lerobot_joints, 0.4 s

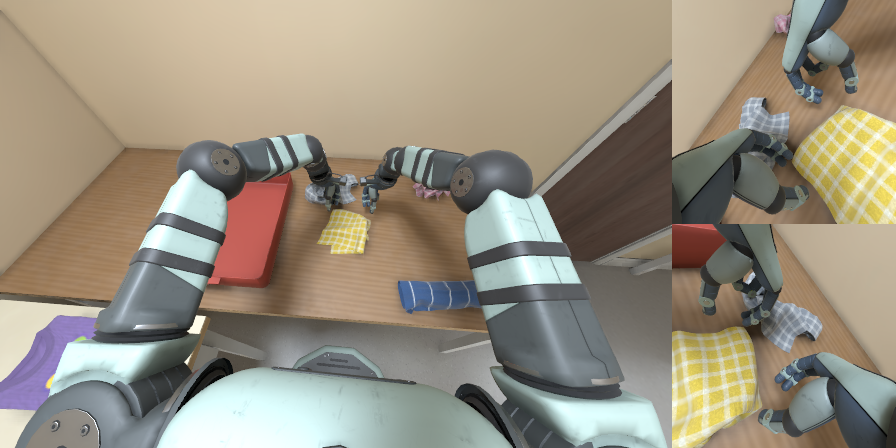R joints 110 -5 15 59 3 -38 -8, 605 -62 63, -42 3 -91, 87 31 -40, 35, tips 13 15 105, 20 63 106, 5 63 105, -8 34 55. L joints 106 3 41 59 35 -31 -32, 599 61 68, -41 -4 -91, -88 28 39, 35, tips 13 -16 104, 20 -63 105, 6 -63 105, -8 -34 55. Torso joints 717. Base. Head 5 55. Camera 129 6 639, 57 5 -82, 9 -100 0
{"right_j1.pos": 109.6, "right_j2.pos": -5.0, "right_j3.pos": 14.8, "right_j4.pos": 59.0, "right_j5.pos": 2.8, "right_j6.pos": -38.3, "right_j7.pos": -8.3, "right_grip.pos": 43, "right_thumb_x.pos": 12.8, "right_thumb_y.pos": 15.5, "right_thumb_z.pos": 104.9, "right_index_x.pos": 20.3, "right_index_y.pos": 62.6, "right_index_z.pos": 105.7, "right_middle_x.pos": 5.1, "right_middle_y.pos": 62.8, "right_middle_z.pos": 105.3, "right_ring_x.pos": -8.3, "right_ring_y.pos": 33.9, "right_ring_z.pos": 55.1, "left_j1.pos": 105.8, "left_j2.pos": 3.4, "left_j3.pos": 40.6, "left_j4.pos": 58.8, "left_j5.pos": 35.1, "left_j6.pos": -31.0, "left_j7.pos": -31.6, "left_grip.pos": 43, "left_thumb_x.pos": 12.5, "left_thumb_y.pos": -15.7, "left_thumb_z.pos": 104.4, "left_index_x.pos": 19.8, "left_index_y.pos": -62.5, "left_index_z.pos": 105.2, "left_middle_x.pos": 5.6, "left_middle_y.pos": -63.2, "left_middle_z.pos": 105.2, "left_ring_x.pos": -8.1, "left_ring_y.pos": -33.7, "left_ring_z.pos": 55.3, "t1.pos": 717.3, "forward.pos": 0.0, "left.pos": 0.0, "turn_left.pos": 0.0, "pan.pos": 5.0, "tilt.pos": 55.0}

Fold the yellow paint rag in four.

{"right_j1.pos": 114.5, "right_j2.pos": -2.8, "right_j3.pos": 13.6, "right_j4.pos": 66.8, "right_j5.pos": -5.5, "right_j6.pos": -32.0, "right_j7.pos": -19.5, "right_grip.pos": 44, "right_thumb_x.pos": 12.7, "right_thumb_y.pos": 15.5, "right_thumb_z.pos": 104.9, "right_index_x.pos": 20.3, "right_index_y.pos": 62.7, "right_index_z.pos": 105.7, "right_middle_x.pos": 5.0, "right_middle_y.pos": 62.9, "right_middle_z.pos": 105.2, "right_ring_x.pos": -8.3, "right_ring_y.pos": 33.9, "right_ring_z.pos": 55.2, "left_j1.pos": 111.7, "left_j2.pos": 13.4, "left_j3.pos": 42.0, "left_j4.pos": 70.8, "left_j5.pos": 29.7, "left_j6.pos": -27.1, "left_j7.pos": -46.1, "left_grip.pos": 43, "left_thumb_x.pos": 12.1, "left_thumb_y.pos": -15.4, "left_thumb_z.pos": 104.4, "left_index_x.pos": 19.9, "left_index_y.pos": -62.3, "left_index_z.pos": 105.2, "left_middle_x.pos": 5.5, "left_middle_y.pos": -63.4, "left_middle_z.pos": 105.4, "left_ring_x.pos": -8.2, "left_ring_y.pos": -33.6, "left_ring_z.pos": 55.0, "t1.pos": 716.0, "forward.pos": 0.0, "left.pos": -0.1, "turn_left.pos": 0.0, "pan.pos": 5.0, "tilt.pos": 55.0}
